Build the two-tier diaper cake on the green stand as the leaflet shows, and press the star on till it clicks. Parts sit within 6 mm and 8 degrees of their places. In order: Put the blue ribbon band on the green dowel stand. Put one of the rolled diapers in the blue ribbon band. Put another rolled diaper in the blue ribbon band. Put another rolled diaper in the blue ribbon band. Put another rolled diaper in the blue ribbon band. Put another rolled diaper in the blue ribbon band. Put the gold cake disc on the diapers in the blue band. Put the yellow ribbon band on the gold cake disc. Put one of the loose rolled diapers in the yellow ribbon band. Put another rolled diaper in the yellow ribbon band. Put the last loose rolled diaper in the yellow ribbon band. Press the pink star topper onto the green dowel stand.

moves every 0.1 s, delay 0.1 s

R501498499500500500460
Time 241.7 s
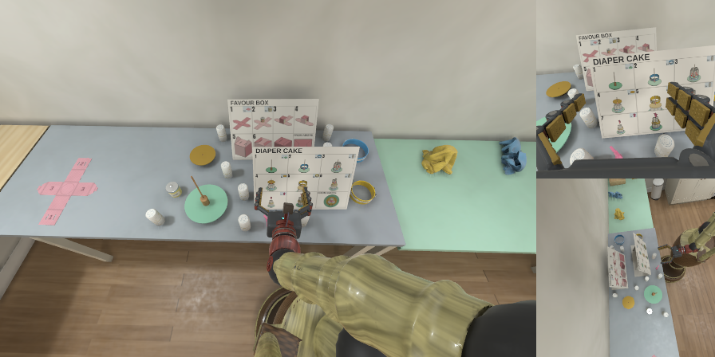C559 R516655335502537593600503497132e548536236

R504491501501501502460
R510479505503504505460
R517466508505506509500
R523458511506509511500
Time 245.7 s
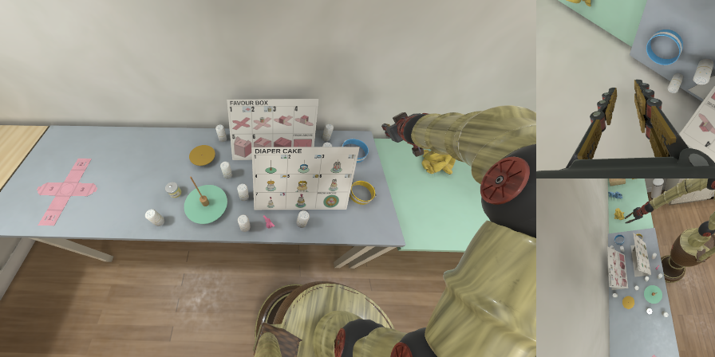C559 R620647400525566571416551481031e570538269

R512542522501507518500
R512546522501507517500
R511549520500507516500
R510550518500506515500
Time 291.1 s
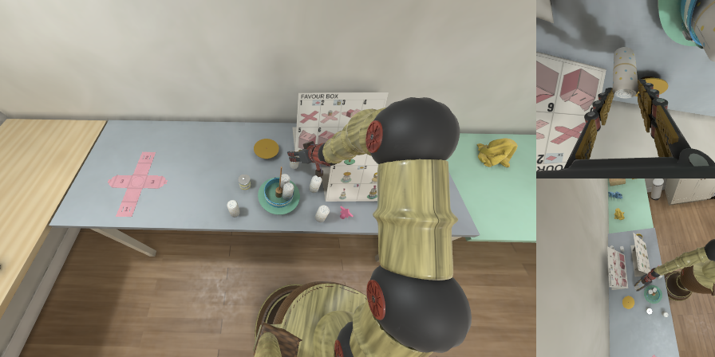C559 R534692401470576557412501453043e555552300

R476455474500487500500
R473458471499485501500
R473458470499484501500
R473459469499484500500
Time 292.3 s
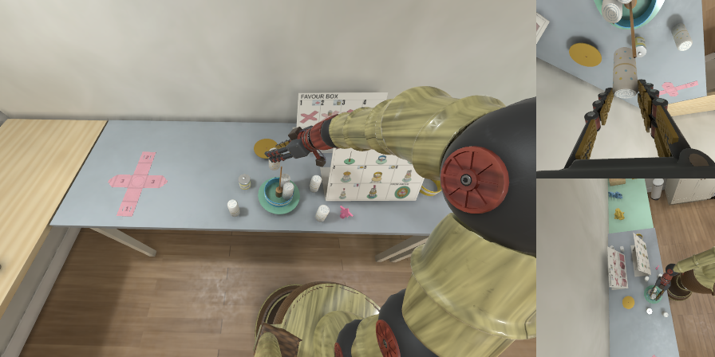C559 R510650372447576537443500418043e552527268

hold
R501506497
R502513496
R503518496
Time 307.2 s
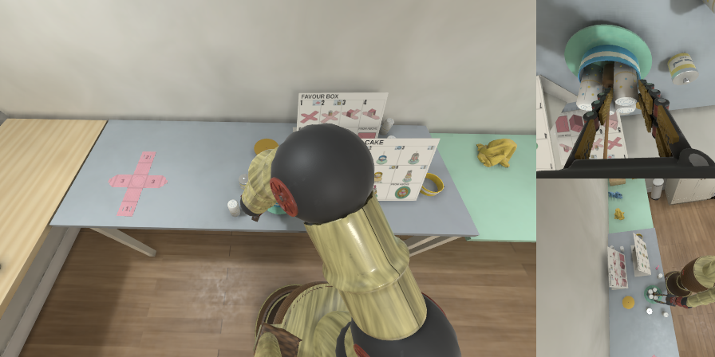C559 R506696358518579559404500529049e519546280

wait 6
R500498498
hold
hold
R501497498
R499491493
R496484486
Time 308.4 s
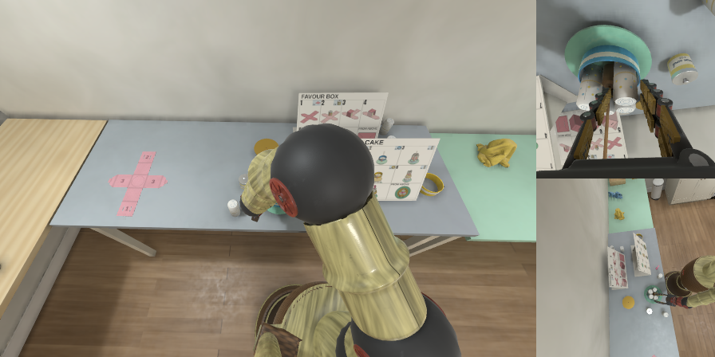C559 R506695357518579559404500529052e519545280

R493476479500499500500
R489475474500498500510
R479482474502494500500
R470494474505490499500
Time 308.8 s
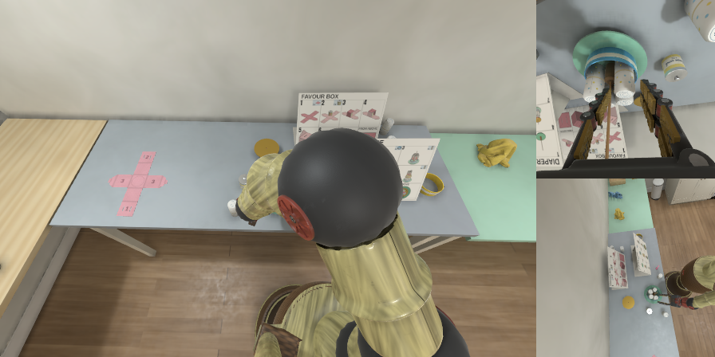C559 R503687350517579560404500527052e521539271

R465502474507487498500
R462504475509486499500
R461506474510486499500
R461506474509486500500
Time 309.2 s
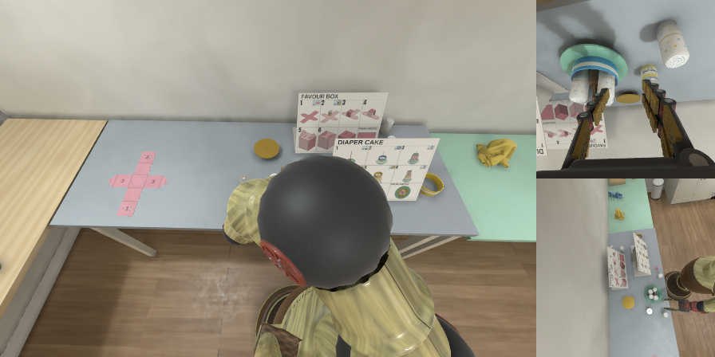C559 R489687340508572569401500511062e516540264

R463506475507487500500
R468505478504488501500
R475504482502492501500
R483502487500495501500
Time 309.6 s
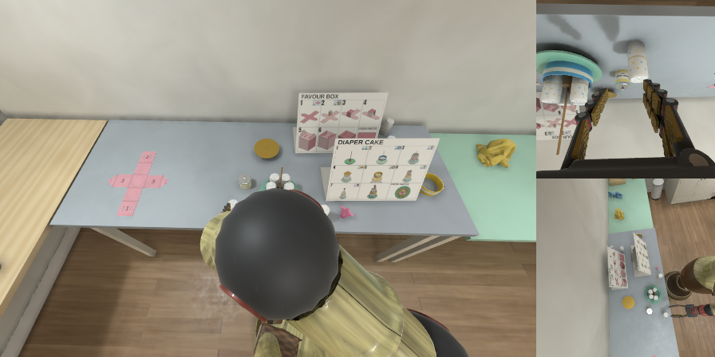C559 R474690330495564576400501493062e507546260

R491501493
R497499497
hold
R501498499
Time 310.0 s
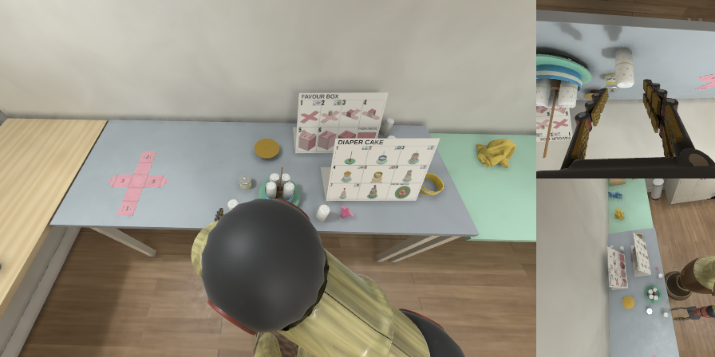C559 R469691327491564576401500489062e505547258

R501500500
R501505504
R500511510
R500515514
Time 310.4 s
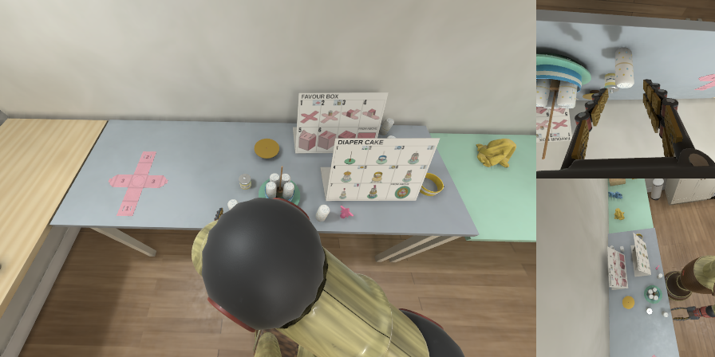C559 R469692328491564576401500488062e504548259

R500516516
R500514514
R500511513501500500460
R500509511501500500460
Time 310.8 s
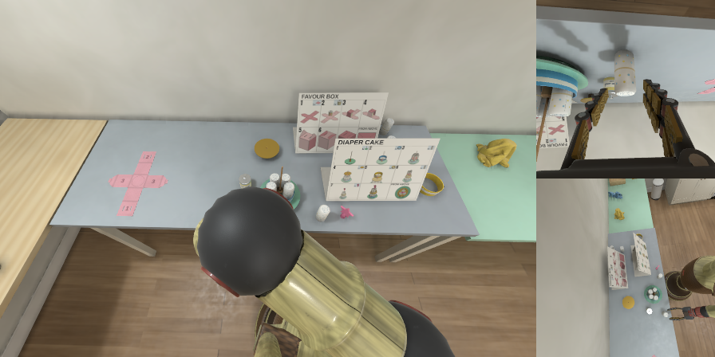C559 R469699334491565576401500489062e501554265

R500508509500500500460
R500503506
hold
R501498498500500500460
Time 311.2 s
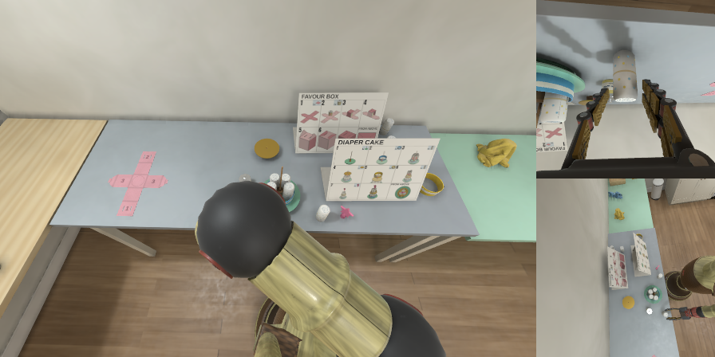C559 R468703339492564576401500489055e499557269

R500498498500500500460
R500498498500500500490
R501498499500500500490
R501498499501500500490
